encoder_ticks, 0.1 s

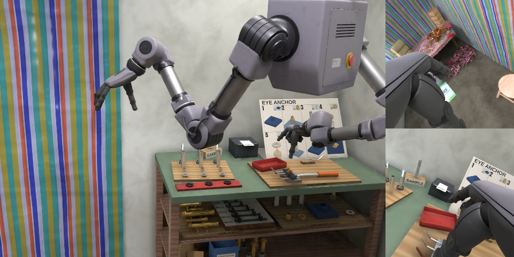R joints -54 -1 123 -52 -24 78, 236 -301 160, 37 3 -93, 77 -57 29, 71, tips 15 -12 123, 26 105 125, 5 43 74, -11 40 66, -27 38 59. L joints 26 2 115 -26 -109 32, 507 353 383, 5 0 -100, -68 -73 -4, 96, tips 15 12 123, 26 -105 124, 5 -106 125, -16 -106 122, -40 -102 103. Torso joints 766. Base. Camera -596 1169 704, 65 -70 -28, -73 -69 3
1437,2037,3444,1461,1777,2934,71,15,-12,123,26,105,125,5,43,74,-11,40,66,-27,38,59,2346,2069,3354,1753,807,2411,96,15,12,123,26,-105,124,5,-106,125,-16,-106,122,-40,-102,103,766,0,0,2048

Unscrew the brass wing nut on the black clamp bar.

1418,2038,3447,1393,1730,2929,71,15,-12,123,26,104,124,5,43,74,-11,39,66,-27,37,60,2346,2069,3354,1752,808,2411,96,15,12,123,26,-105,124,5,-106,125,-16,-106,122,-40,-102,103,766,0,0,2048
